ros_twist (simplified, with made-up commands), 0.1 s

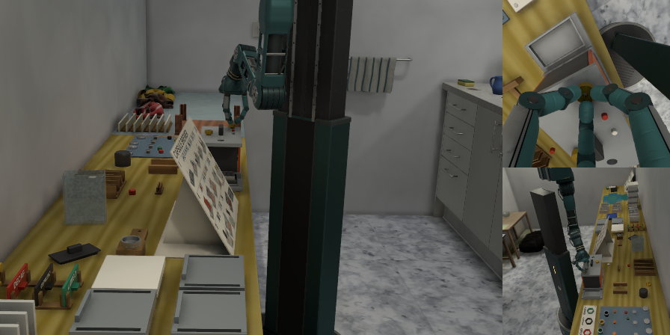R -84 -311 190, 0 0 -100, 25 97 0, 12, tips 0 -16 153, 13 7 152, -11 6 152. Base. Camera 1470 1144 620, -72 -63 -27, -67 75 3

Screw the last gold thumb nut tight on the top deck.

twist: {linear: {x: -0.002, y: 0.000, z: 0.019}, angular: {x: 0.02, y: 0.00, z: 2.10}}
gripper: {position: 0.019}
thumb: {thumb_x: 0.000, thumb_y: 0.000, thumb_z: 0.000}
index: {index_x: 0.000, index_y: 0.000, index_z: 0.000}
middle: {middle_x: 0.000, middle_y: 0.000, middle_z: 0.000}
cmd_vel: {linear: {x: 0.000, y: 0.000}, angular: {z: 0.00}}
